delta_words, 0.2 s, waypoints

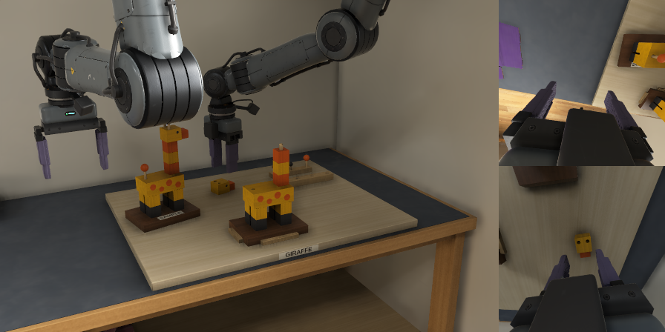R -73 432 1270, 0 100 -1, -65 1 76, 52. L -336 322 954, 0 100 0, 90 0 44, 94. Base. Camera 522, -1 33 95, 100 2 0

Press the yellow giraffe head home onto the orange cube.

R right 0 tipaway 0 L right 0 B506532478
